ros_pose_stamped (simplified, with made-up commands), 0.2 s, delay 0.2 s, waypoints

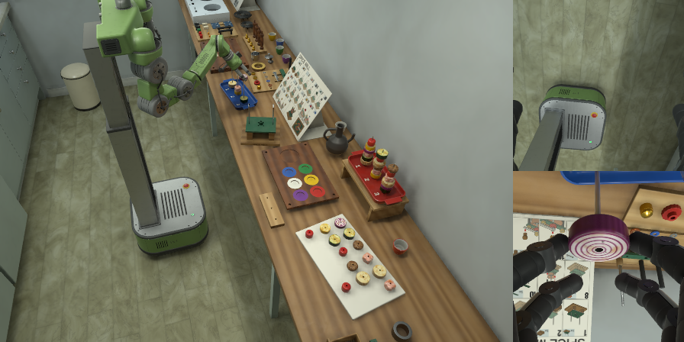R 563 103 1043, 57 8 -82, -14 99 0, 43, tips 18 -29 146, 18 30 147, -18 21 145, -18 -22 145. L 95 750 1008, 0 0 -100, 100 10 0, 126, tips 18 74 147, 18 -74 147, -18 -74 147, -18 74 147. Base. Camera 103 -1669 2141, 20 68 -71, 96 -28 0
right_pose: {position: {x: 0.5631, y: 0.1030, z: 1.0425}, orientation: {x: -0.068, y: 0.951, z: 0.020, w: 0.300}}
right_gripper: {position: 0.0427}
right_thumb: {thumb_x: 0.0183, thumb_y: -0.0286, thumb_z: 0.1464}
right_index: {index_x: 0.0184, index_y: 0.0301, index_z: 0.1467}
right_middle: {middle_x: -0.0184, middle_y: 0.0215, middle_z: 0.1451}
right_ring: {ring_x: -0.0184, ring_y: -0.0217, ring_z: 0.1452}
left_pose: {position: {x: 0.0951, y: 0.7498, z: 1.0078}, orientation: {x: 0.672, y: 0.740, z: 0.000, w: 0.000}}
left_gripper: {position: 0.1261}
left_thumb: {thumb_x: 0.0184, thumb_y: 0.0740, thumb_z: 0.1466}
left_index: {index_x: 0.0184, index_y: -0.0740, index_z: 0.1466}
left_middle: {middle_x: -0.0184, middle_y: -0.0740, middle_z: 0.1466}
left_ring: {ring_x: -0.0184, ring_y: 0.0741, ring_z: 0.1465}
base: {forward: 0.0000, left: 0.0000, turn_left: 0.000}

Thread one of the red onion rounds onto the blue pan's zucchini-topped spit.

right_pose: {position: {x: 0.5627, y: 0.1034, z: 1.0178}, orientation: {x: -0.069, y: 0.951, z: 0.020, w: 0.300}}
right_gripper: {position: 0.0282}
right_thumb: {thumb_x: 0.0183, thumb_y: -0.0237, thumb_z: 0.1454}
right_index: {index_x: 0.0184, index_y: 0.0228, index_z: 0.1455}
right_middle: {middle_x: -0.0184, middle_y: 0.0213, middle_z: 0.1453}
right_ring: {ring_x: -0.0184, ring_y: -0.0215, ring_z: 0.1453}
left_pose: {position: {x: 0.0956, y: 0.7497, z: 1.0084}, orientation: {x: 0.673, y: 0.739, z: 0.001, w: 0.002}}
base: {forward: 0.0000, left: 0.0005, turn_left: 0.000}
